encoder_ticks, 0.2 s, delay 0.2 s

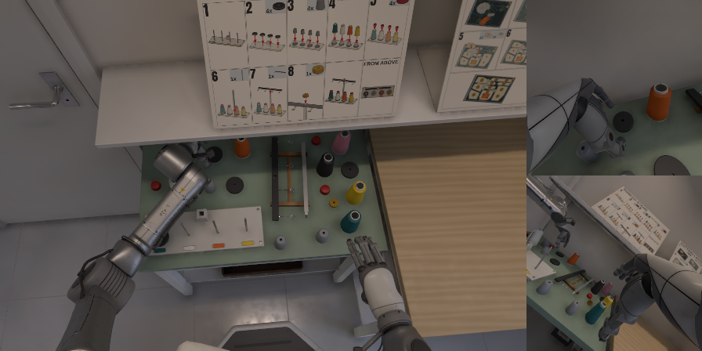R joints -46 26 -26 135 -50 -21 52, 319 -239 947, 54 0 -84, 83 15 54, 104, tips 9 -10 133, 25 112 135, 7 113 135, -11 113 131. L joints 31 19 -41 69 15 -45 62, 730 120 799, 4 -34 -94, -99 -16 1, 42, tips 12 -11 130, 16 -91 131, 7 -47 80, -11 -43 71. Torso joints 848. Base. Camera 151 -5 1884, 41 -3 -91, -8 -100 0
1523,2349,1751,3584,1484,1804,2642,104,9,-10,133,25,112,135,7,113,135,-11,113,131,2406,2259,1576,2834,2219,1534,2759,42,12,-11,130,16,-91,131,7,-47,80,-11,-43,71,848,0,0,2048

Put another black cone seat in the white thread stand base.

1522,2348,1752,3584,1484,1806,2642,104,9,-10,133,25,112,135,7,113,135,-11,113,131,2450,2195,1575,2663,2197,1634,2763,42,12,-11,130,16,-91,131,7,-47,79,-11,-43,71,848,0,0,2048
